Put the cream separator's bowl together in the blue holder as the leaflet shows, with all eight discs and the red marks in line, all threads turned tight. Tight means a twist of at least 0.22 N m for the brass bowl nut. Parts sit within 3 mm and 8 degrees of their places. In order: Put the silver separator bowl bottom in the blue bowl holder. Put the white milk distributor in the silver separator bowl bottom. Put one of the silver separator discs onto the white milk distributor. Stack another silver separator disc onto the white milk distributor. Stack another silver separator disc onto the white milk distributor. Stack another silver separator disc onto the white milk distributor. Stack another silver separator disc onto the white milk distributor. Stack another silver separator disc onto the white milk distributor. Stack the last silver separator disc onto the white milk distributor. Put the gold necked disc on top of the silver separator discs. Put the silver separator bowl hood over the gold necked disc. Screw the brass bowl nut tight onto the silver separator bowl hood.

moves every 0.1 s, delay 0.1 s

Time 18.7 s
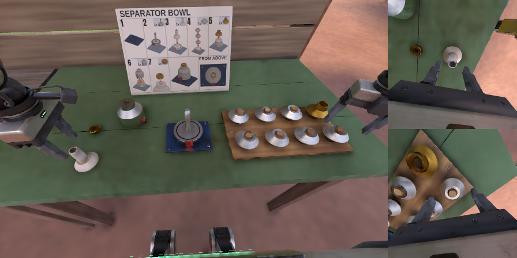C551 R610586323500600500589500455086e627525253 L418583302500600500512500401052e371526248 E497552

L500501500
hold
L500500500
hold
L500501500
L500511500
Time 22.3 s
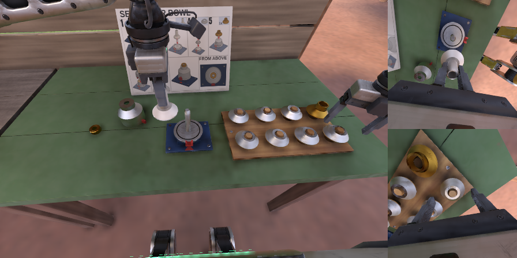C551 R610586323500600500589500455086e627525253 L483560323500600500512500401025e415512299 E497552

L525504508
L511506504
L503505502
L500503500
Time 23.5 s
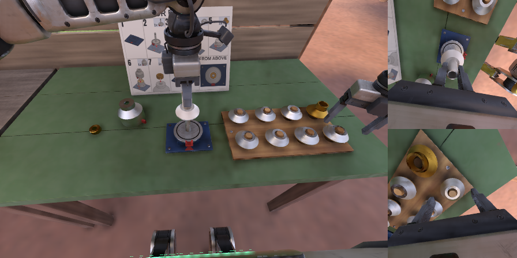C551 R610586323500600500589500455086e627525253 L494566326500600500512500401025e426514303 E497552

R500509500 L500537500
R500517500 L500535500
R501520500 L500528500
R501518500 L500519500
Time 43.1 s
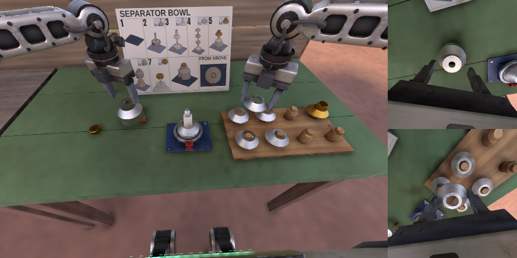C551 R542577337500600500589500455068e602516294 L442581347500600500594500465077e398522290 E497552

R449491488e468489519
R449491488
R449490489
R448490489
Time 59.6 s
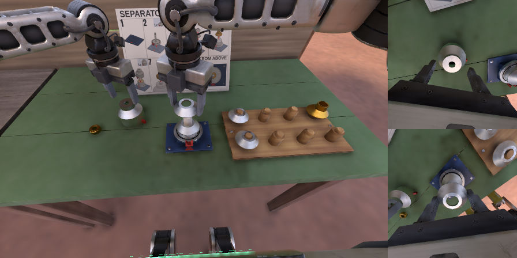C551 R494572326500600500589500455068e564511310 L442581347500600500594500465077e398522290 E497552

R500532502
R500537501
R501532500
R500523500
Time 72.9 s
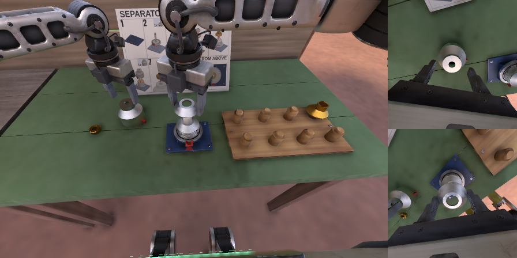C551 R494571325500600500589500455068e564510309 L442582347500600500594500465077e398522290 E497552

R500527502
R500532501
R500529500
R500521500
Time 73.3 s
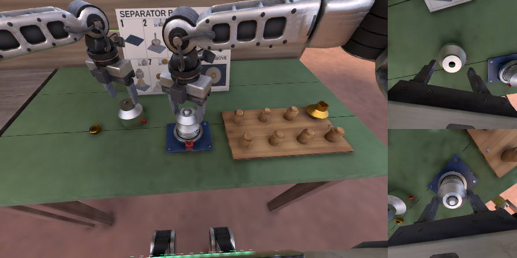C551 R494581326500600500589500455068e564516310 L442582347500600500594500465077e398522290 E497552

R500512500
R500506500500500500514
hold
hold
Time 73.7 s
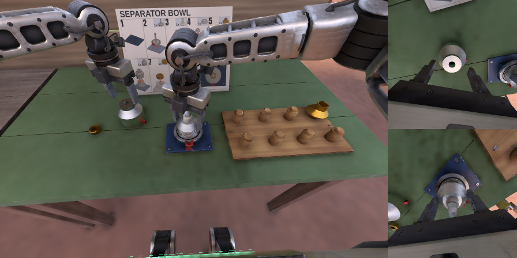C551 R494588326500600500589500455079e563519311 L442582347500600500594500465077e398522290 E497552

hold
hold
hold
R500490500
R500478500
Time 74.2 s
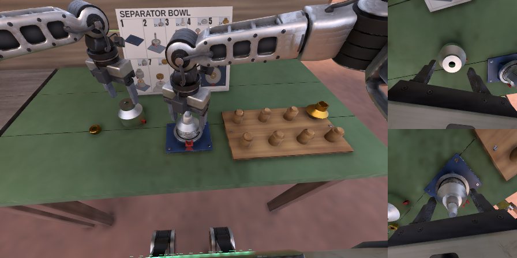C551 R494586326500600500589500455082e563518311 L442582347500600500594500465077e398522290 E497552

R501464500
R506457501500500500478
R522465504
R539480507e534488490
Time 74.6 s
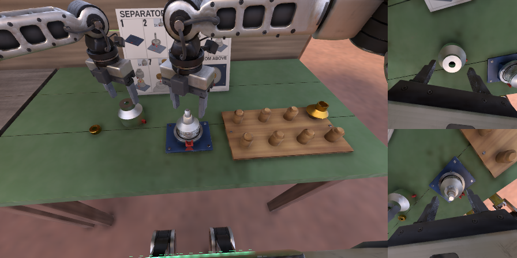C551 R496572327500600501589500455060e565513310 L442582347500600500594500465077e398523290 E497552

R549493509
R551501510
R551505510
R552506509
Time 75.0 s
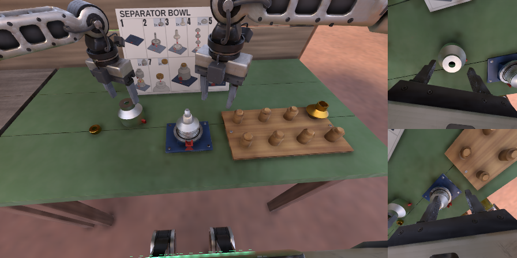C551 R517569331500600500589500455060e582510305 L442581347500600500594500465077e398522290 E497552

R552506509
R552506510
R551506510e531505478
R551506510e527503478
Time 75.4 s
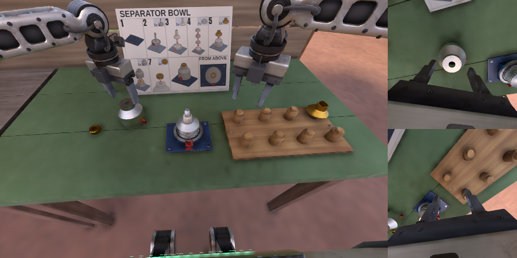C551 R539572335500600500589500455060e598514297 L442581347500600500594500465077e398522290 E497552

R551505510
R551505510
R552506509
R552506510
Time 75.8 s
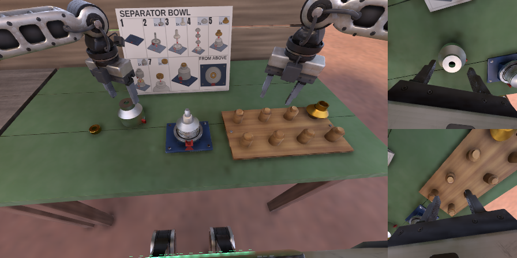C551 R561574339500600500589500455060e609516287 L442581347500600500594500465077e398522290 E497552

R551505510
R551505510
R552506509
R551506509e507503490
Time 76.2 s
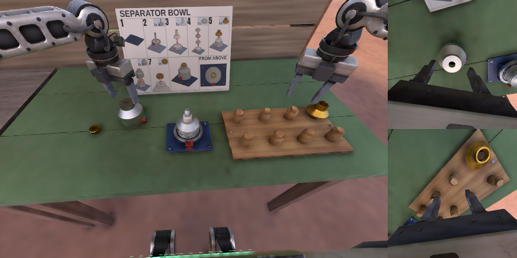C551 R586577344500600500589500455060e616520278 L442581347500600500594500465077e398522290 E497552

R550506510e504501494
R547507509e502502498
R536509507
R522511504
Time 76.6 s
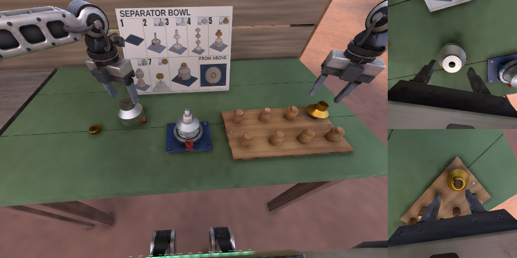C551 R606580348500600500589500455060e618521277 L442581347500600500594500465077e398522290 E497552

R510509502
R503506501
hold
R499502500
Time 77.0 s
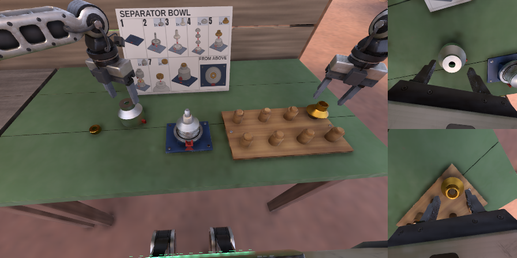C551 R608583348500600500589500455060e618522277 L442581347500600500594500465077e398522290 E497552

hold
hold
hold
R500506500
R501512500
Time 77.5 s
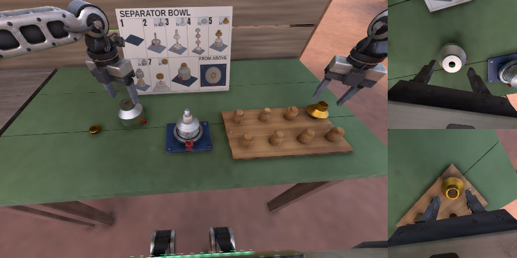C551 R608584348500600500589500455060e618523277 L442581347500600500594500465077e398522290 E497552

R501514500
R500512500
R500509500
R500505500
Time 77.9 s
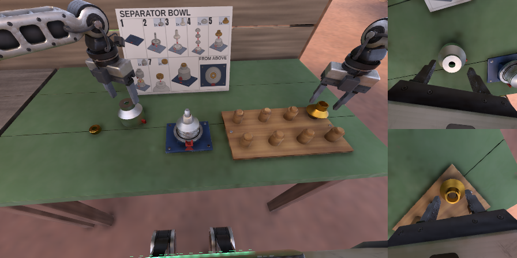C551 R608589348500600500589500455060e617524277 L442581347500600500594500465077e398522290 E497552

R500502500
R500501500
R500500500500500500463
R500500500
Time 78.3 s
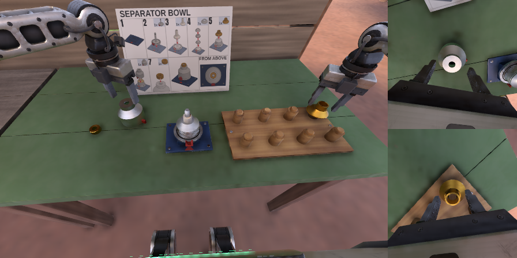C551 R608590348500600500589500455060e617524277 L442581347500600500594500465077e398522290 E497552

hold
hold
hold
hold
R500489500
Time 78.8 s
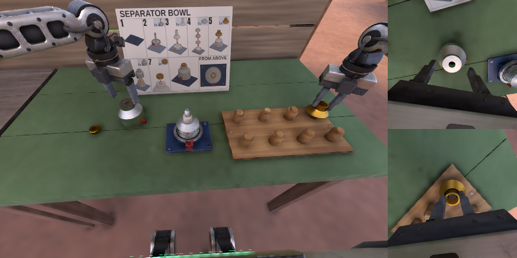C551 R608590348500600500589500455032e617524277 L442581347500600500594500465077e398522290 E497552

R497479499
R482472497
R467472494
R456478492
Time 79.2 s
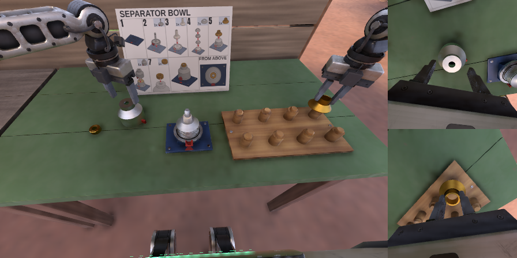C551 R603581347500600501589500455032e618522276 L442581347500600500594500465077e398522290 E497552

R450486491e495490506
R448491490
R448492490
R448493490
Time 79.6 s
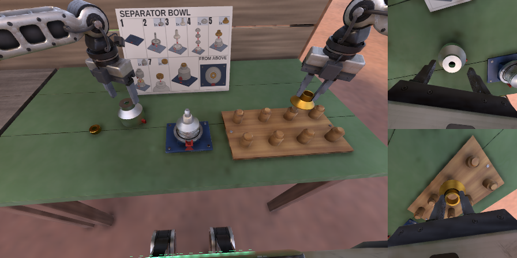C551 R582575343501600500589499455032e616519279 L442581347500600500594500465077e398522290 E497552

R447492490
R447492490
R448492490
R448493490e478490521
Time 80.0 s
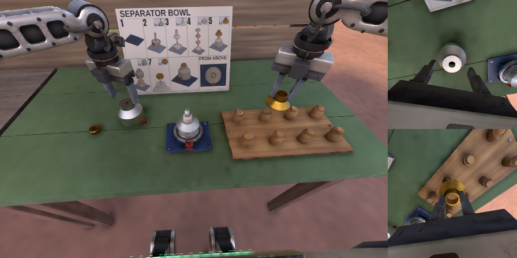C551 R557571338501600500589500455032e608516288 L442581347500600500594500465077e398522290 E497552

R448493490e476490521
R448492490e472490522
R448493490e470491521
R448492490e467490520
